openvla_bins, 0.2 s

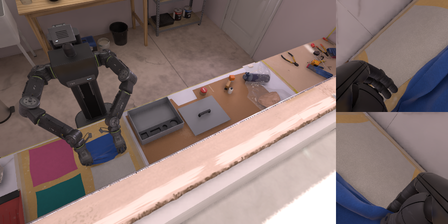R -461 299 1207, -3 56 83, 54 71 -45, 0, tips 11 32 106, 14 43 105, 2 42 107, -11 38 102, -23 40 92. L -318 237 1284, -10 59 80, -45 -74 49, 36, tips 13 -15 105, 18 -64 106, 3 -64 106, -10 -64 102, -23 -66 92. Base. Camera 1248, 7 -56 -83

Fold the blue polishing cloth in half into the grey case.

128 128 128 128 128 128 0 128 128 128 128 128 128 128 128 128 128 128 128 128 128 128 127 131 134 128 128 128 115 128 128 128 128 128 128 128 128 128 128 128 128 128 128 128 128 128 128
